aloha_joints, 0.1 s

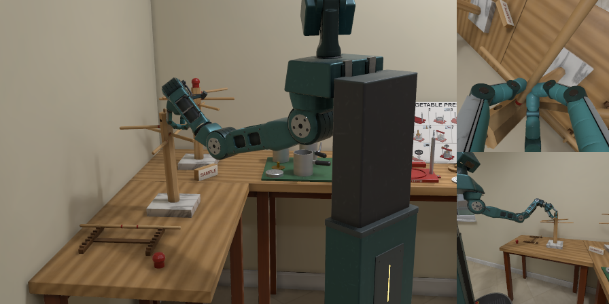R joints -7 66 65 -49 -77 -137, 758 -46 329, 42 -30 -86, -57 65 -51, 5, tips 0 -18 152, 6 4 148, -6 4 148. Torso joints 618. Base. Camera -895 1085 778, 75 -61 -27, -64 -77 -3
[-0.130, 1.150, 1.140, -0.853, -1.338, -2.392, 0.03, 0.000, -0.018, 0.152, 0.006, 0.004, 0.148, -0.006, 0.004, 0.148, 0.618, 0.000, 0.000, 0.000]

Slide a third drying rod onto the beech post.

[-0.115, 1.119, 1.213, -0.825, -1.356, -2.409, 0.00, 0.000, -0.001, 0.143, -0.005, -0.003, 0.140, 0.006, -0.003, 0.140, 0.618, 0.000, 0.000, 0.000]
